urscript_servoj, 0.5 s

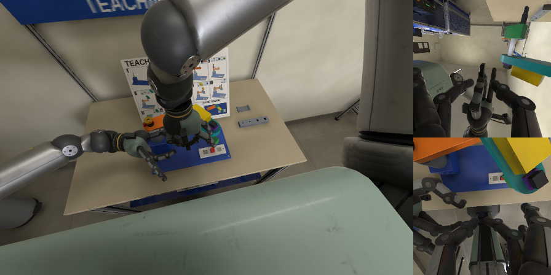R joints 129 12 -106 128 -60 27 -62, 342 -3 1091, -1 -1 -100, -1 -100 1, 7, tips 0 -14 144, 23 77 145, 0 10 146, -23 78 145. L joints 50 65 -77 119 -20 49 -41, 355 47 1071, -28 -96 0, 96 -28 0, 30, tips 0 25 145, 23 -102 129, 0 -23 147, -23 -102 129. Torso joints 777. Base. Camera 120 -13 1488, 49 -11 -86, -22 -98 0
servoj([2.2586, 0.2019, -1.8420, 2.2255, -1.0546, 0.4690, -1.0786]) # right
rq_move(242) # right
set_thumb([0.000, -0.014, 0.144]) # right
set_index([0.023, 0.077, 0.145]) # right
set_middle([0.000, 0.010, 0.146]) # right
set_ring([-0.023, 0.078, 0.145]) # right
servoj([0.8744, 1.1326, -1.3439, 2.0750, -0.3527, 0.8584, -0.7210]) # left
rq_move(195) # left
set_thumb([0.000, 0.025, 0.145]) # left
set_index([0.023, -0.102, 0.129]) # left
set_middle([0.000, -0.023, 0.147]) # left
set_ring([-0.023, -0.102, 0.129]) # left
set_torso([0.777])
set_base([0.000, 0.000, 0.0000])

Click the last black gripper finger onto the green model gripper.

servoj([2.2595, 0.2035, -1.8413, 2.2272, -1.0550, 0.4700, -1.0782]) # right
rq_move(255) # right
set_thumb([0.000, -0.004, 0.140]) # right
set_middle([0.000, -0.005, 0.140]) # right
servoj([0.8655, 1.0738, -1.3474, 2.0891, -0.3559, 0.7989, -0.7051]) # left
rq_move(212) # left
set_thumb([0.000, 0.022, 0.144]) # left
set_index([0.023, -0.102, 0.130]) # left
set_middle([0.000, -0.018, 0.146]) # left
set_ring([-0.023, -0.102, 0.130]) # left
set_base([0.000, 0.000, 0.0002])
